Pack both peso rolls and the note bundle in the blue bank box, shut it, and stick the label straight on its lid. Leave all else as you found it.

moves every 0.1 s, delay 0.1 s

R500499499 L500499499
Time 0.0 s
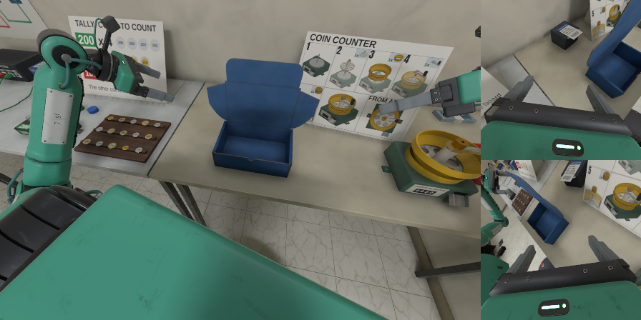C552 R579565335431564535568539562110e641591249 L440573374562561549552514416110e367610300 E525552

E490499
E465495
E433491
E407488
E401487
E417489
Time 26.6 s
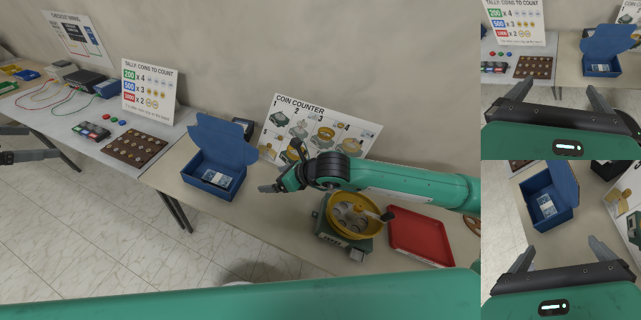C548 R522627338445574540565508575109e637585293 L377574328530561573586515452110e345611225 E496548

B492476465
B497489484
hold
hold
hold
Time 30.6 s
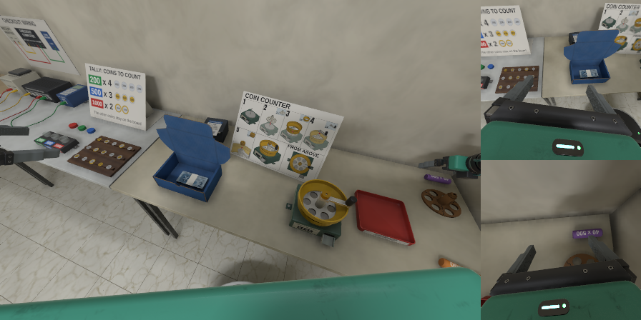C548 R695641361512583554597501476109e659561248 L377574328530561573586514452110e349611228 E496548

R535504499500506499500
R518501499
hold
R500498499
hold
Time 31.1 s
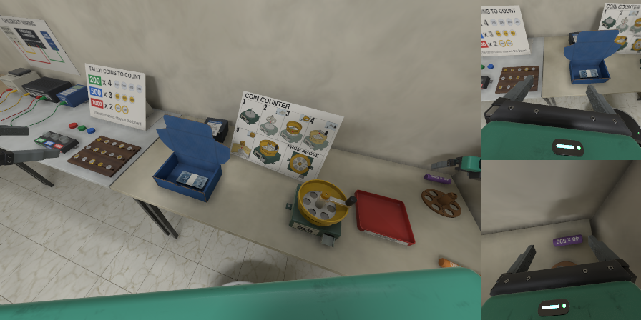C548 R707643361517583553595501469109e658565253 L377574328530561573586514452110e348611228 E496548

R500500500
R504509502
R508519503
R510527505
R511529506
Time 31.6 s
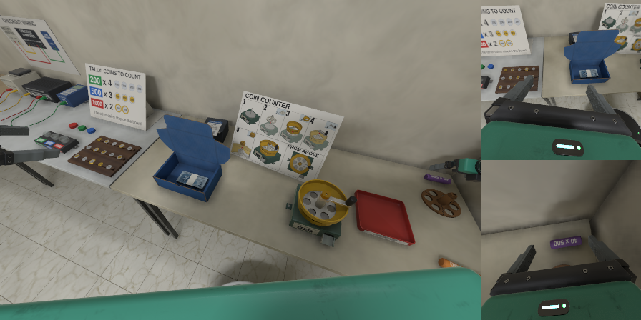C548 R710648362517583553595500469109e657567256 L377574328530561573586514452110e349611228 E496548

R508526506
R505522506e492515520
R503518505
R501515505
R500510502
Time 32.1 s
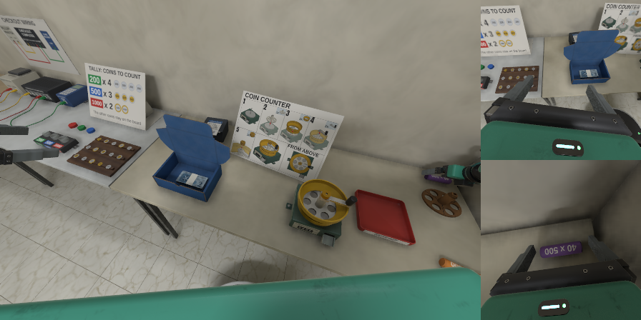C548 R713661366517583553595500470109e654576267 L377573328530561573586514452110e348611228 E496548

hold
hold
R500498498501500499460
R500498499501500499460
R499498499500500500460
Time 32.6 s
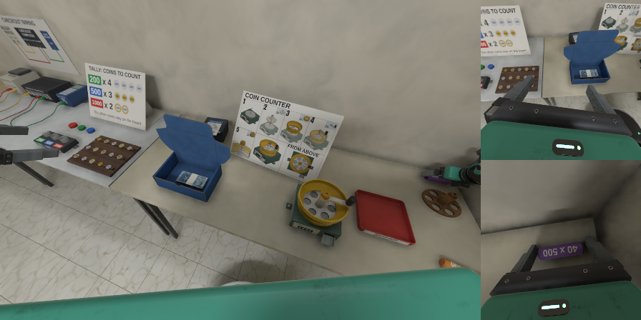C548 R713663366517583554595500469088e653578269 L377573328530561573586514452110e348611228 E496548

R499499499500500500490
R499499499500500500490
R499498499500500500490
hold
hold
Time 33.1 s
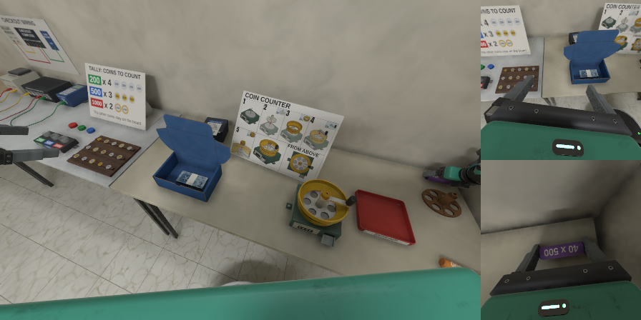C548 R713663366517583553595500469085e653578268 L377574328530561573586514452110e348611228 E496548

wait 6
R499487499
R497475499
R490465500501498500500
R480461501501496501500
R468462504501494501500
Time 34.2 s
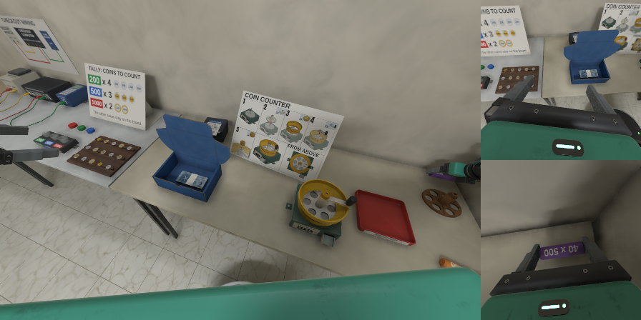C548 R711655366517583554595500470085e654573264 L377573328530561573586514452110e348611228 E496548

R458466505501492501500
R451471505501492502500
R449474504500491502500
R447477503501491501500
R447479502501491501500
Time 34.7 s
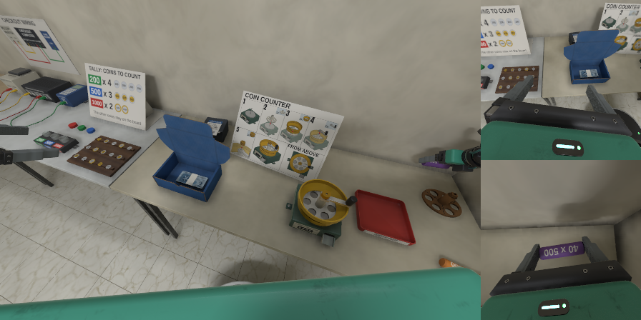C548 R690639369508583556599502483085e658564254 L377573328530561573586514452110e348611228 E496548

R445480501501492501500
R445482500500492501500
R446483499500492500500
R446483498500492500500
R446482497500493500500
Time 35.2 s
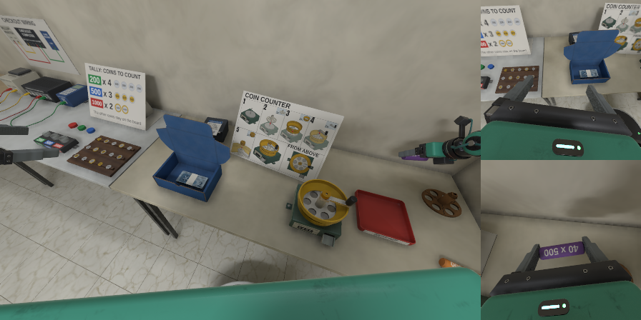C548 R663630370499582557600503497085e659560248 L377574328530561573586514452110e348611228 E496548

R446481497500494500500
R448480496500494499500
R449479496500495499500
R449478497499495499500
R452477497499495499500
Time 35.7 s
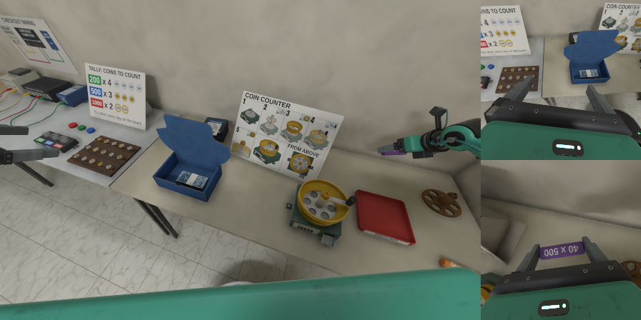C548 R636621368495582557600501508085e659559247 L377574328530561573586514452110e348611228 E496548

R461479498
R473483498500498500500
R486489499
hold
hold
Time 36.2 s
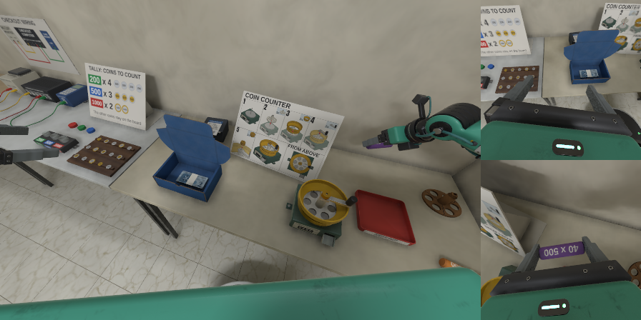C548 R619612368493583556599500513085e659560250 L377574328530561573587514452110e349611228 E496548

R500499499
hold
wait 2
R500499499
hold
hold
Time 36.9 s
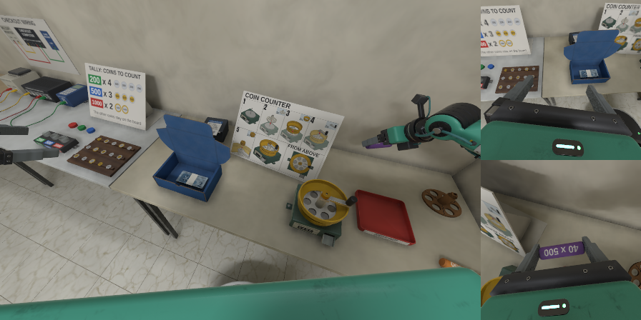C548 R619612368492583556599500513085e659561250 L377574328530561573586514452110e348611228 E496548

hold
B500503498
B498511493
B496523487
B495535480
R495495497 B494545474
